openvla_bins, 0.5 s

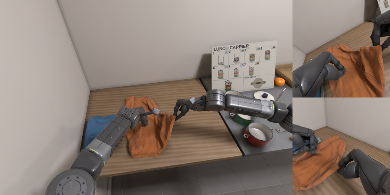R 144 95 825, -40 77 50, -38 -63 68, 0, tips 14 39 125, 22 47 125, 7 48 126, -10 43 56, -22 42 51. L -5 124 820, 28 66 70, 8 71 -70, 0, tips 14 -41 125, 22 -45 124, 7 -53 126, -10 -43 56, -22 -42 51. Base. Camera 764, -4 -72 -69

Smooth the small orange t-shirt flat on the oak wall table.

128 128 128 128 128 128 0 128 128 128 128 128 128 128 128 128 128 128 128 128 128 128 142 136 140 127 129 134 0 128 128 128 128 128 128 128 128 128 128 128 128 128 128 128 128 128 128
